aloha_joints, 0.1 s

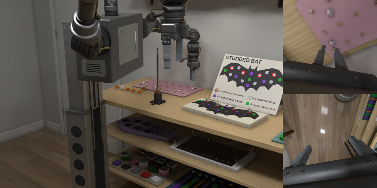R joints -27 142 34 98 -77 44 131, 476 -416 451, 0 0 -100, 0 100 0, 110. L joints 95 97 -115 78 -70 4 101, 244 747 88, 0 0 -100, -49 87 0, 26. Torso joints 781. Base. Camera 804 -1465 679, -37 88 -29, 92 38 -2
[1.654, 1.697, -2.013, 1.360, -1.218, 0.067, 1.764, 0.24, -0.466, 2.481, 0.589, 1.706, -1.342, 0.761, 2.282, 1.00, 0.781, 0.000, 0.000, 0.000]

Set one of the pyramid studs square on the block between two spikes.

[1.615, 1.669, -2.083, 1.305, -1.119, 0.117, 1.785, 0.24, -0.466, 2.481, 0.588, 1.706, -1.342, 0.760, 2.282, 1.00, 0.781, 0.000, 0.000, 0.000]
